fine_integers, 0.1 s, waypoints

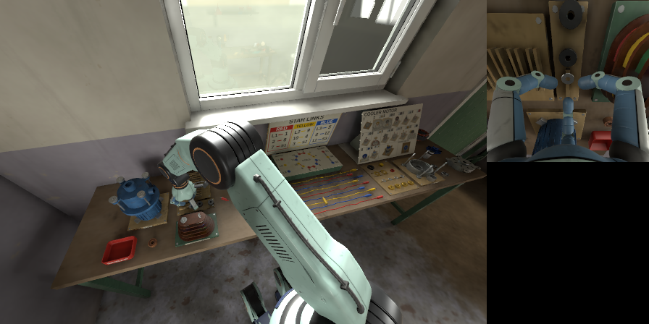R 502 228 763, 1 0 -100, -75 66 0, 35, tips 0 -26 132, 22 13 132, -22 13 132. Base. Head -26 46. Camera 51 175 1428, 63 -30 -72, -44 -90 0
50187,22816,76337,-12879,28579,-8,3524,0,-2575,13217,2214,1269,13194,-2198,1310,13239,0,0,0,-4512,7999

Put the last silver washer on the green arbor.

50188,22855,74348,-12577,28701,-70,3464,0,-2569,13219,2227,1268,13187,-2219,1313,13242,1,-9,0,-4509,8000
